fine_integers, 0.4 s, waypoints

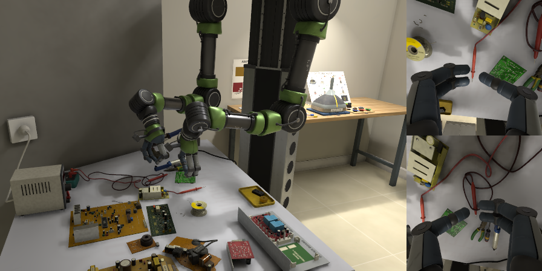R 428 -179 72, 1 1 -100, -7 -100 -1, 14, tips 0 -16 130, 12 15 130, -12 15 130. L 415 -23 72, 0 0 -100, -41 -91 0, 14, tips 0 16 129, 12 -15 131, -12 -14 130. Base. Camera 1146 644 543, -73 -60 -31, -64 77 2
42834,-17868,7182,-31296,1153,-201,1381,0,-1594,12963,1152,1495,13031,-1151,1498,13043,41494,-2340,7158,30704,-6535,73,1393,0,1622,12936,1151,-1523,13050,-1152,-1439,13042,0,0,0

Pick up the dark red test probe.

42779,-17623,2752,-31377,1196,19,1417,0,-1616,12974,1152,1523,13046,-1151,1521,13057,41544,-2328,3121,30718,-6376,24,1386,0,1615,12983,1152,-1447,12985,-1151,-1467,13058,-5,3,0
